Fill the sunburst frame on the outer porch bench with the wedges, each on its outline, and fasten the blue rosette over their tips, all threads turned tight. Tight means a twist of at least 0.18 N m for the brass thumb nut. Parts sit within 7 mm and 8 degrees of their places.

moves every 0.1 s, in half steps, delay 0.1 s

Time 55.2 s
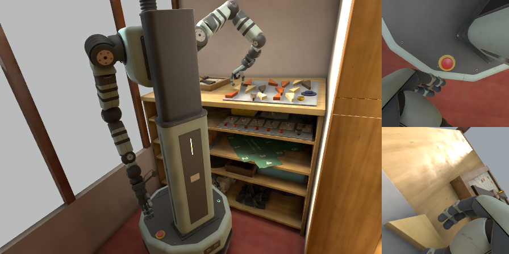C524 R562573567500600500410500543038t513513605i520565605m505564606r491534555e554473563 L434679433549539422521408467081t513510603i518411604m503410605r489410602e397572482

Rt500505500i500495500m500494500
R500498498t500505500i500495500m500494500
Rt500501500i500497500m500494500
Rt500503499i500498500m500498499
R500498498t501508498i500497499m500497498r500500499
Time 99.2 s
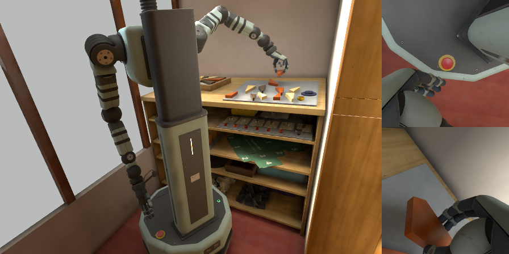C524 R624558572500600500589500455032t513517604i519563605m505560605r491534551e539474576 L434679433549539422521408467081t513510603i518411604m503410605r489410602e397572482

R391490574500484502500
R391498574500484502500r500501498
R391500574500484500500
R391500574500482500500e411494512
R391500574500482502500e414498507
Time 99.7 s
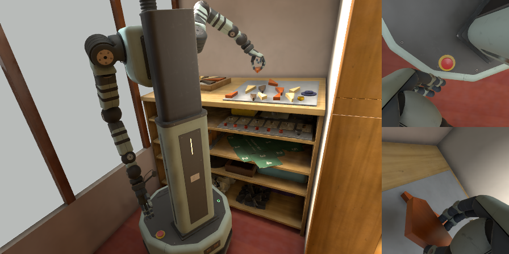C524 R596554592501600500595500469031t512517604i519563605m505560605r491535548e515466582 L434679433549539422521408467081t513510603i518411604m503410605r489410602e397572482

R389500575500484502500
R391500574500484502500
R391500574500484500500
R391498574500484500500
R392498576500482502500
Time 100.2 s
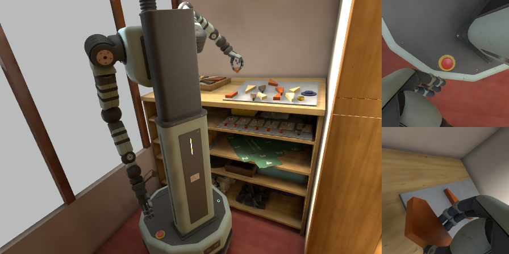C524 R567555612500600500599500484031t512517604i519563605m505560605r491536548e493466582 L434679433549539422521408467081t513510603i518411604m503410605r489410602e397572482

R391498574500482502500
R391498574500484500500
R391498574502484500500
R391500574500482502500e457528498
R391500574500482502500e462532501
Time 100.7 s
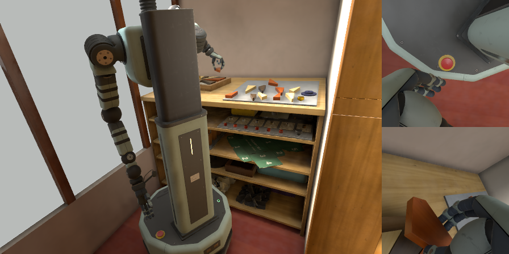C524 R538555632500600500600500499031t512517604i519563605m505560605r491536548e479468580 L434679433549539422521408467081t513510603i518411604m503410605r489410602e397572482

R391500574500484500500
R391502574502484500500
R401512569502484502500
R413522558500486502500
R444536539500490500500
